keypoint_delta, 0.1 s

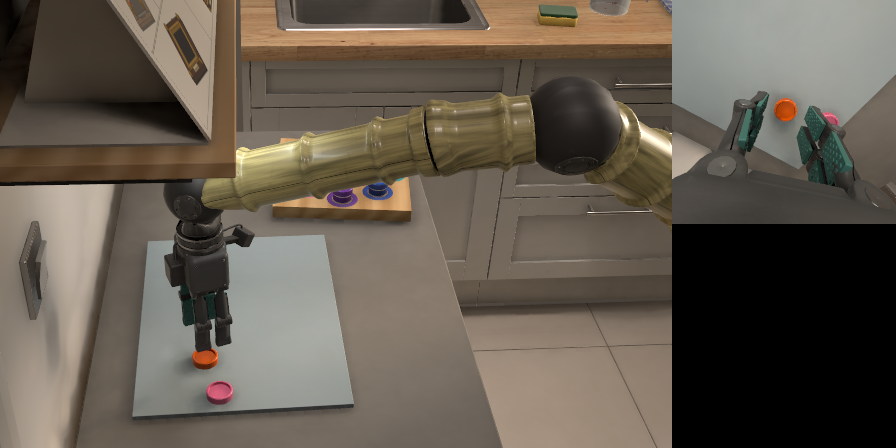R -159 900 1050, 1 100 1, 42 1 -91, 50. Camera 1833, 2 56 83, 100 -3 0

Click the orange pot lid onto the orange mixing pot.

R498512496500501498498500497
